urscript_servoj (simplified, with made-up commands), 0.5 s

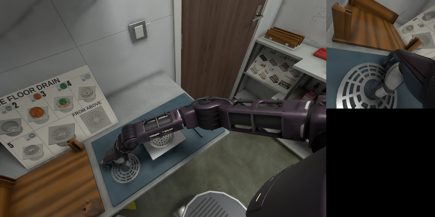R joints 62 -10 -86 56 62 -43 20, 482 252 913, -17 13 -98, 63 78 0, 32, tips 13 9 92, 12 70 92, 5 37 63, -8 34 55, -18 33 50. Torso joints 761. Base. Camera 182 183 1512, 54 -34 -77, -61 -78 -9
servoj([1.0834, -0.1734, -1.4982, 0.9790, 1.0805, -0.7578, 0.3494])
rq_move(153)
set_thumb([0.013, 0.009, 0.092])
set_index([0.012, 0.070, 0.092])
set_middle([0.005, 0.037, 0.063])
set_ring([-0.008, 0.034, 0.055])
set_little([-0.018, 0.033, 0.050])
set_torso([0.761])
set_base([0.000, 0.000, 0.0000])

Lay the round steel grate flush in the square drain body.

servoj([1.0767, -0.1765, -1.4994, 0.9676, 1.0801, -0.7500, 0.3408])
rq_move(190)
set_thumb([0.013, 0.017, 0.090])
set_index([0.014, 0.061, 0.090])
set_middle([0.005, 0.037, 0.061])
set_little([-0.018, 0.032, 0.049])
set_base([0.000, 0.000, 0.0002])
